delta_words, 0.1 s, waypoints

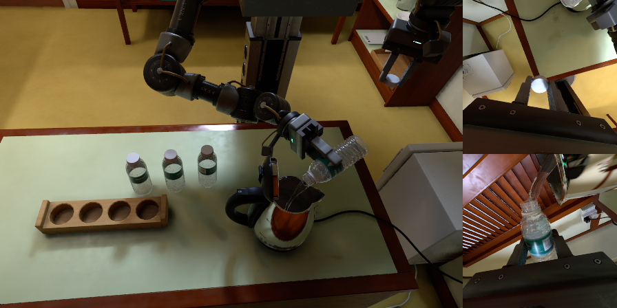R 252 524 374, 57 -3 -82, 26 95 15, 45. L 396 428 555, 0 100 0, -90 0 43, 31. Camera 1568, 4 80 60, 100 -5 0

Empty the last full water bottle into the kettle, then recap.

R left 8 up 12 near 5 tipaway 6 tipright 12 close 4 L near 1 ccw 1 close 31
